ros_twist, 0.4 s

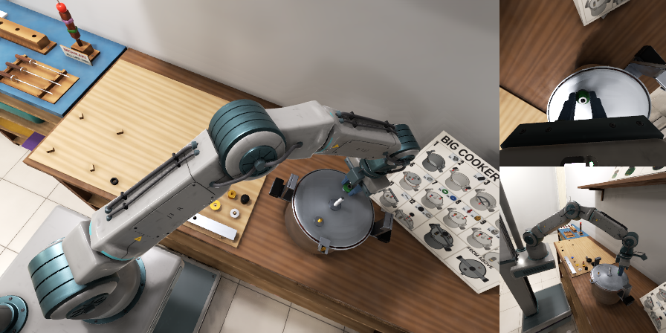R 511 -471 950, -1 0 -100, -73 -69 0, 26. Base. Camera 100 -247 1626, 46 7 -88, 36 -93 11

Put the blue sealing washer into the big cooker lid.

twist: {linear: {x: 0.000, y: 0.000, z: 0.000}, angular: {x: 0.00, y: -0.01, z: 0.00}}
gripper: {position: 0.039}
cmd_vel: {linear: {x: 0.000, y: 0.000}, angular: {z: 0.000}}
